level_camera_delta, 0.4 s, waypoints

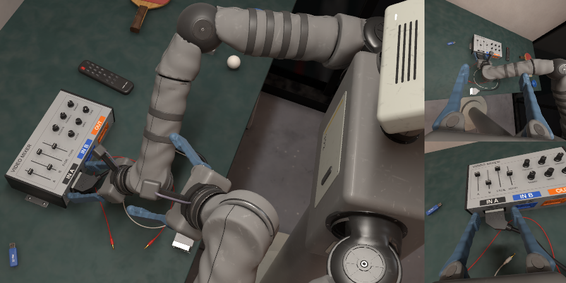R -225 1153 533, -70 67 26, 34 0 94, 76. L -29 767 369, -46 66 60, 47 -39 79, 124. Camera 1201, 7 86 50, 100 -8 0

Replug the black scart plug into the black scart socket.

R517479495500505500490
